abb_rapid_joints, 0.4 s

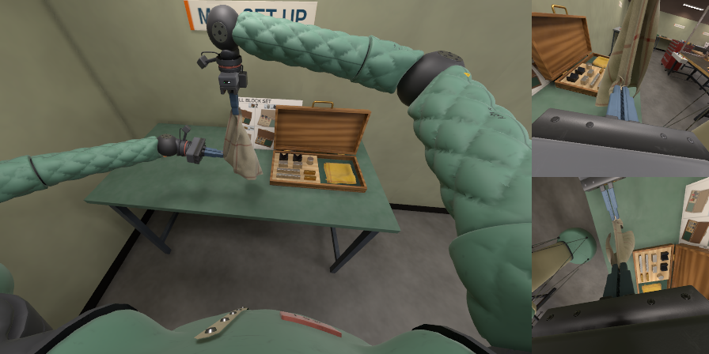R joints 96 16 -82 98 97 -99 -6, 700 140 1300, 0 0 -100, 100 -1 0, 2. L joints 68 67 -88 107 164 -44 -100, 702 227 1104, 4 -98 -20, -100 -4 -1, 2. Torso joints 827. Base. Head 3 47. Camera 145 10 1585, 67 3 -74, 5 -100 0
T_ROB_R: MoveAbsJ [95.7,15.5,-81.8,98.5,96.7,-98.6,-5.8], vmax, fine, tool0;
T_ROB_R: g_MoveTo 2.0;
T_ROB_L: MoveAbsJ [68.2,66.5,-87.7,107.2,163.9,-44.3,-99.5], vmax, fine, tool0;
T_ROB_L: g_MoveTo 2.4;
Set_torso [827.4];
Set_base [0.0,0.0,0.0];
Set_head [3.1,47.0];

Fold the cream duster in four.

T_ROB_R: MoveAbsJ [95.8,15.6,-81.7,98.5,96.8,-98.6,-5.8], vmax, fine, tool0;
T_ROB_R: g_MoveTo 0.0;
T_ROB_L: MoveAbsJ [67.3,66.6,-86.1,107.7,162.2,-44.2,-97.6], vmax, fine, tool0;
T_ROB_L: g_MoveTo 39.6;
Set_base [0.0,0.1,0.0];
Set_head [3.2,46.9];
